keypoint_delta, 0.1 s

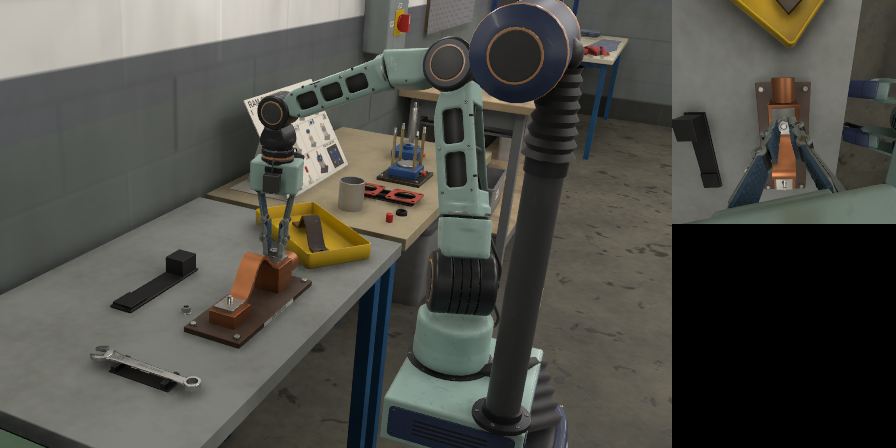R -87 600 1374, 0 100 -2, 99 0 -17, 16. Base. Camera 704, 2 37 93, 100 -7 0

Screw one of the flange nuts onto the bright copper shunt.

R499501501512500515488500492 B500500500
